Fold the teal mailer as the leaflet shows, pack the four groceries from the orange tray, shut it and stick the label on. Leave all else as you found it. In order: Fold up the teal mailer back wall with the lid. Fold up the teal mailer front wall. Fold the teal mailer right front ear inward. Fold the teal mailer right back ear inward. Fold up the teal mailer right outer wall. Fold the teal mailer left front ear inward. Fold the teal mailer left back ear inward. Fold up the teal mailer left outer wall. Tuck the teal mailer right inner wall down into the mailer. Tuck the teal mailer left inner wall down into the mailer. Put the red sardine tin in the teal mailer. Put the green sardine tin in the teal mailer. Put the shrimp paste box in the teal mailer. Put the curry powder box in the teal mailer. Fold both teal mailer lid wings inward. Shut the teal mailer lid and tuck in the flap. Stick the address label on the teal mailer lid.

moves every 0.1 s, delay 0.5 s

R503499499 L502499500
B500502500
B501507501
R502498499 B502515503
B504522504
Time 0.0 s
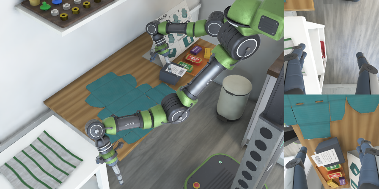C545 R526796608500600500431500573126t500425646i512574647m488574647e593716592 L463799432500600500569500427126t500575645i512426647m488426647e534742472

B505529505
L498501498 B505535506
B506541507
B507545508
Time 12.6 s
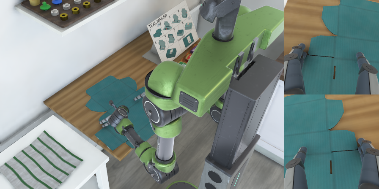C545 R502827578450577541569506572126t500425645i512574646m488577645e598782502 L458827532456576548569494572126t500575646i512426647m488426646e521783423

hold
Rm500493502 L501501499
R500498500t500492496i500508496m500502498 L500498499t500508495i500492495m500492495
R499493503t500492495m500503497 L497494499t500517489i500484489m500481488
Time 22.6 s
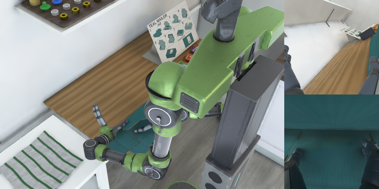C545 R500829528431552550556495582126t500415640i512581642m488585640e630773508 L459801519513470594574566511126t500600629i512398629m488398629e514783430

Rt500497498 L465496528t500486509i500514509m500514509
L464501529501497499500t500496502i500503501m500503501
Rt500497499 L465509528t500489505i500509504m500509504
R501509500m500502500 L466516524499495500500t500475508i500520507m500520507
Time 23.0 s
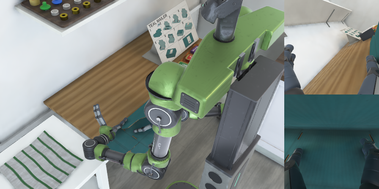C545 R500829528431552550556495583126t500416640i512579643m488585640e630773508 L458800519514468594575565511126t500592635i512408635m488408635e512782430

R501500499 L463514503495490499500t500463509i500529509m500528509
R502490498500501498500t500497498 L459507478489484497500t500502500i500501502m500501502
R506481493499503497500 L459500459486481496500i500491498
R511474488498507496500 L461496452486480496500
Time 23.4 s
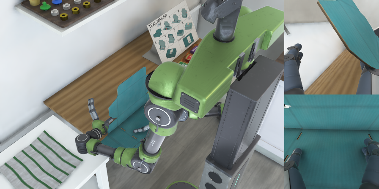C545 R500829529431552551557495582126t500414639i512585640m488585639e630773508 L447798528512465593577563514126t500580643i512420643m488419643e500781437

R517475484496508495500t500501501 L466494452485480496500
R520481483495506494500t500502501m500499500 L471493452484478495500t500503499
R518488487496503495500 L483491456482477492500
R512494492 L499489460481477488500
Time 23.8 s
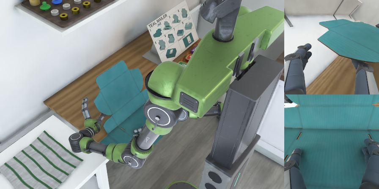C545 R500829529432553551557494582126t500413638i512586639m488586640e631773508 L434803531502470595576562518098t500554651i512440650m488439650e493779439

L513487465481478486500
L520485467481478485500
L518487473485482488500
L512491483491488493500
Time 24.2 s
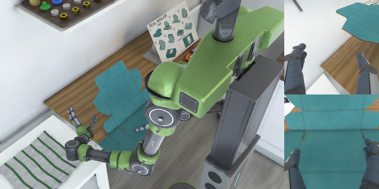C545 R505821524439559553562494578126t500412638i512586639m488587639e634771515 L421801514478488597574562524126t500574646i512427647m488426647e501781432

hold
hold
hold
hold
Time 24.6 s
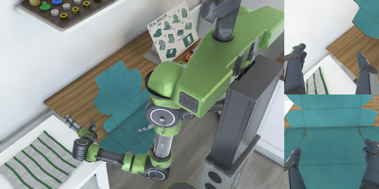C545 R508820522441561552562494578126t500413638i512586639m488586639e636770518 L422798502454515587576557530126t500575645i512426647m488426647e518783428

B499500500
B493498500
B481495500
B466492500
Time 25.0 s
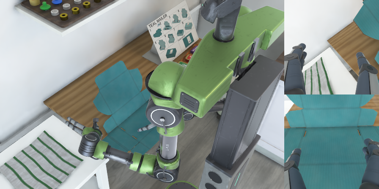C545 R508820522441561552562494578126t500413638i512586639m488586639e636770518 L425796497446525581576555534126t500575645i512426647m488426647e524783426

B455489500
R506498497500500501500 B447486501
L504498499500500500500 B443485501
B442485500
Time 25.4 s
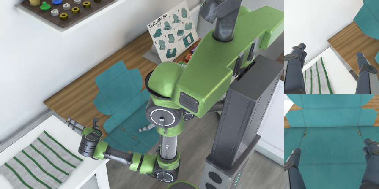C545 R508820522441562552562494578126t500413638i512586639m488586639e637770517 L425797497446525581576555534126t500575645i512426647m488426647e525783426

B446487500
B454488501
B464491501
B476494500
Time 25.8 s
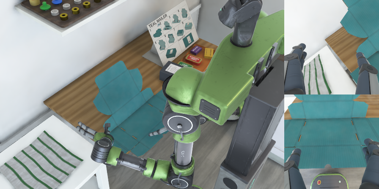C545 R525820513441561552562494578126t500413638i512586639m488586639e654770510 L442796488446524581576555534126t500575645i512426647m488426647e543782417

B490498500
hold
hold
hold
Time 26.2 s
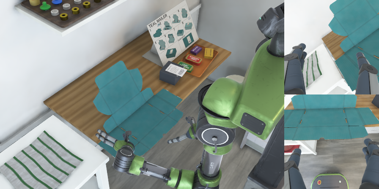C545 R548820502440561552562494578126t500413638i512586639m488586639e676770498 L465796477446525581576555534126t500575645i512426647m488426647e564783407

hold
hold
R494503498 L506502514496493490500 B500500500
R484509498 L506508531492486479500
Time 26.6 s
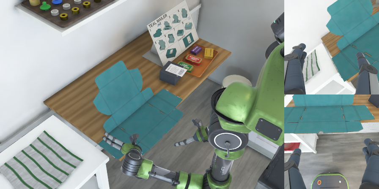C545 R554820499440561552562494578126t500413638i512586639m488586639e681770495 L470796474446525580576555534126t500575645i512426647m488426647e569783404

R475513499 L506513545490480471500
R474514499 L506514548489478469500
R474514498 L508514548489478469500
R476514497 L509513547488478468500
